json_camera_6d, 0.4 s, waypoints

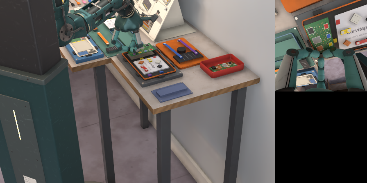R -26 -148 1655, 4 83 56, -39 52 -76, 11, tips 0 -14 136, 12 7 136, -12 7 136. Base. Camera 836, -4 -83 -56
{"arm": {"position": [-0.026, -0.148, 1.655], "rotation": [0.919, 0.189, -0.346, -0.392, 0.525, -0.756], "gripper": 0.011, "thumb": [0.000, -0.014, 0.136], "index": [0.012, 0.007, 0.136], "middle": [-0.012, 0.007, 0.136]}, "base": [0.000, 0.000, 0.000]}

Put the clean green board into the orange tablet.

{"arm": {"position": [-0.026, -0.139, 1.658], "rotation": [0.916, 0.194, -0.352, -0.400, 0.524, -0.752], "gripper": 0.000, "thumb": [0.000, -0.007, 0.132], "index": [0.000, 0.002, 0.128], "middle": [0.000, 0.002, 0.127]}, "base": [0.000, 0.000, 0.000]}
